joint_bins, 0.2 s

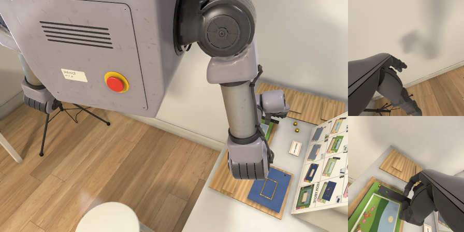R joints -13 16 94 -2 -47 30, 400 -402 799, 0 1 -100, 93 -36 -1, 6, tips 16 30 109, 22 57 110, 5 45 63, -12 43 55, -28 40 51. L joints 0 21 100 19 -62 4, 487 386 893, 0 0 -100, -100 0 0, 96, tips 15 12 123, 26 -105 124, 5 -106 125, -16 -106 122, -40 -102 103. Torso joints 644. Base. Camera -405 -270 1619, 65 23 -73, 29 -96 -5

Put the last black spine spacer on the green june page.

142 129 112 133 131 123 0 128 128 128 128 128 128 128 128 128 128 128 128 128 128 128 128 128 128 128 128 128 255 128 128 128 128 128 128 128 128 128 128 128 128 128 128 128 128 128 128 128
